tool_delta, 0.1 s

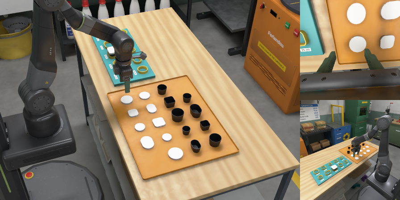R -106 1115 1339, 0 100 1, 34 1 -94, 69. Base. Camera 2015, 0 67 74, 100 -1 0

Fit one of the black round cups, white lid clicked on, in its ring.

R498524533499500500500 B500500500
